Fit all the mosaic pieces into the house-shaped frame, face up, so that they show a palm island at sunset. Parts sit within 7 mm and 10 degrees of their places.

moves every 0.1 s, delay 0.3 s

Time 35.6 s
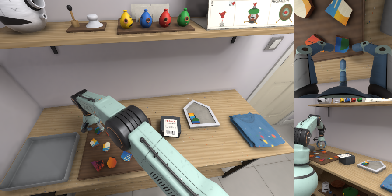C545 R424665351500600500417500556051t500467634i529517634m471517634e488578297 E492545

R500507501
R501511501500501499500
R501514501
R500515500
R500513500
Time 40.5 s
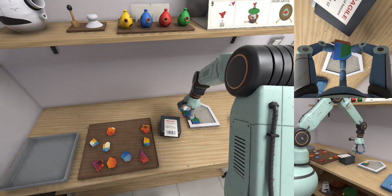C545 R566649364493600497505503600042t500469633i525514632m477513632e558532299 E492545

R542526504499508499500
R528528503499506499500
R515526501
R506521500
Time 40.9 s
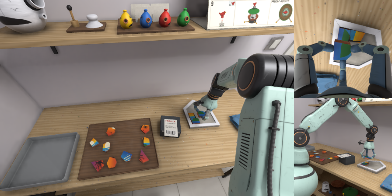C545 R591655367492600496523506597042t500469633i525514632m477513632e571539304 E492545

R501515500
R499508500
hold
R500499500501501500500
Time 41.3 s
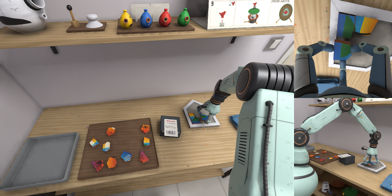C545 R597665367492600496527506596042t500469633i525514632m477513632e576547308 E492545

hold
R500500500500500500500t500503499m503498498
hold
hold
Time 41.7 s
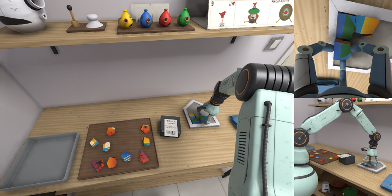C545 R597666367493600497527505596042t500469633i525514632m477513632e577548309 E492545

hold
R500500500
R500502500500501500500
R500505500
R500505500
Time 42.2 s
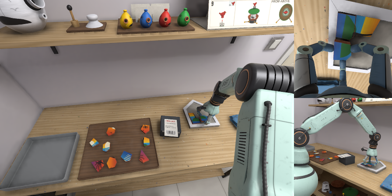C545 R597667367493600496527505596042t500468633i525514632m477513632e577548309 E492545

R500505500
R500505499
R500505499
R500505500
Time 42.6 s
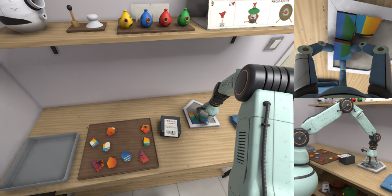C545 R597668368493600496528505596042t500468633i525514632m477513632e577549310 E492545

R499504500
R499503499
R499501499
R499500499
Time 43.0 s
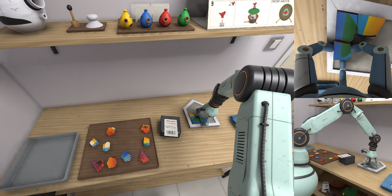C545 R597671367492600496528506596042t500468633i525514632m477513632e577550310 E492545

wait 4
Rt500501500i498498499m502499500
Rt500499500i500499500m501500500
Rt500498503i502501500m498501500
Rt500498502
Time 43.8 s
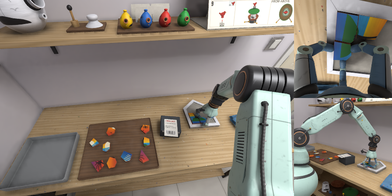C545 R597671367493600497528505596042t500469633i525514632m477513632e577550310 E492545

hold
R500501500
R500498500
R500491500
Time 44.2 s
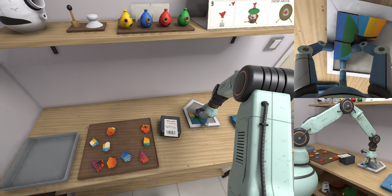C545 R597671367492600496528506596045t500468635i527515633m476514632e577550310 E492545

R499482500t500500499i501501501m497502501
R497473500t500501498i502501501
R489468498500502500500t500503497i499500500m499501500
R477466495499504499500t500502498i499500499
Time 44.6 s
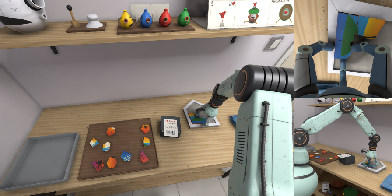C545 R597669367492600496528506596046t500467635i527515632m475514632e577549310 E492545

R463470492499506499500
R450478489499508499500
R442487487499509499500
R438495486500510499500
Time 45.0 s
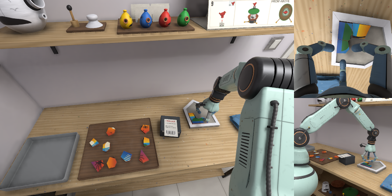C545 R592657366493600497531505595046t500469633i527516633m473515632e572540304 E492545

R436499486500510500500
R435500486499510500500
R436500486499510500500
R435500486500511499500
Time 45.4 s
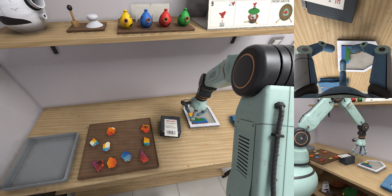C545 R568650361495600497543505590046t500469632i526516632m473515632e560531298 E492545

R435500486500511499500
R435500485499510500500
R435500485500510500500
R435500486500511500500
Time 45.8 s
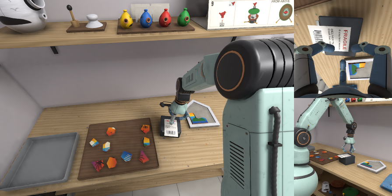C545 R540650354496600498557504582046t500469632i526516632m473515632e548528294 E492545

R436500486500511500500
R436500486500510500500
R436500486500510500500
R436500486500511500500
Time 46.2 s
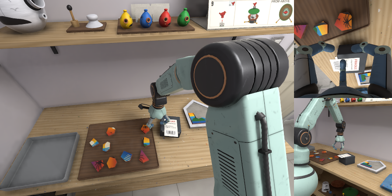C545 R511650348497600498569503572046t500469632i526516632m473515632e536528291 E492545

R435501485500511500500
R435501485500510500500
R435500486500510500500
R436500486500510499500
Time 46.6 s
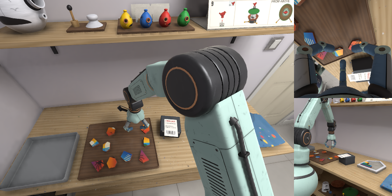C545 R484650342498600499579502561046t500469632i526516632m473515632e523531290 E492545

R437503485500510500500
R436508485500510500500
R442514487500510500500
R452520490501508500500
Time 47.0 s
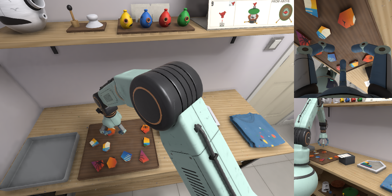C545 R456650336500600499588501548046t500469632i526516632m473515632e508538288 E492545

R466523493501505500500
R480524495500503501500
R490521498500502501500
R497516500
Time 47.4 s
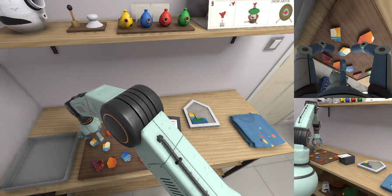C545 R431656330501600500594499535046t500469632i526516632m473515632e493552287 E492545

R500510500
hold
hold
hold
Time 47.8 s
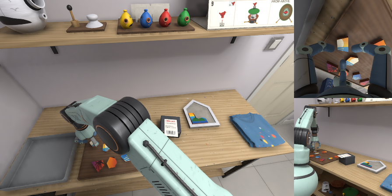C545 R425664329501600500595499532046t500469632i526516632m473515632e488560287 E492545

hold
hold
R500503500
R500506501
R499511501
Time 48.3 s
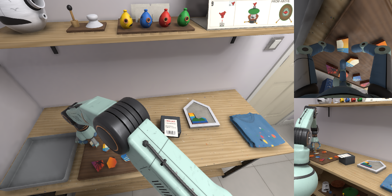C545 R425666329500600500595500532046t500469632i526516632m473515632e488561288 E492545

R499513501
R500514500
R500512500
R500509500
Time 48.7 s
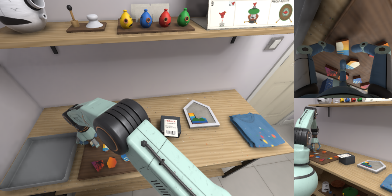C545 R424669329500600500595500532046t500469632i526516632m473515632e487562288 E492545

R500505500
hold
hold
Rt500503500i496498500m504498500
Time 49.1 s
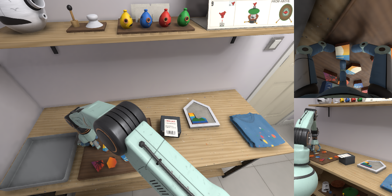C545 R424674329500600500595500532046t500469632i526516632m473515632e486565289 E492545

hold
hold
Rt500506500i496497500m504498500
Rt500501500i500499500m501500500
Rt500503498i497498498m503498498
